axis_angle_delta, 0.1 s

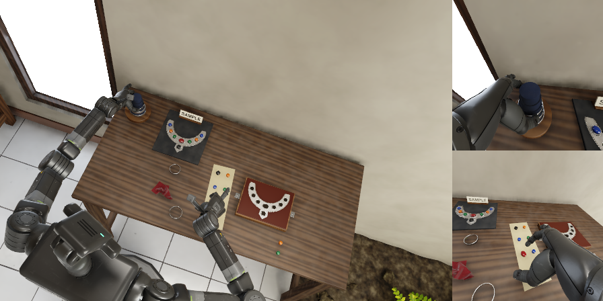R 448 -203 942, 15 38 -91, 92 -38 0, 95, tips 20 9 124, 21 84 125, 4 153 102, -10 37 59, -21 38 54. L 734 286 893, 30 -44 -85, -82 -58 1, 87, tips 20 -19 123, 22 -89 125, 4 -153 102, -10 -38 59, -21 -37 55. Base. Camera -96 -307 2462, 46 8 -88, 42 -90 14

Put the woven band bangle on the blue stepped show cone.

right position: 0.0 0.0 0.0; gripper: 9.5; thumb: 0.1 0.0 0.0; index: 0.0 0.0 0.0; middle: 0.0 0.0 0.1; ring: 0.0 0.0 0.0; little: 0.0 0.0 0.0
left position: 0.0 0.0 -0.1; rotation: -0.27 0.95 0.15 0.2; gripper: 9.6; thumb: 0.9 2.1 0.1; index: 0.0 -0.8 0.0; middle: 0.0 0.0 0.0; ring: 0.0 0.0 0.0; little: 0.1 0.0 0.0
base: 0.0 0.0 0.0
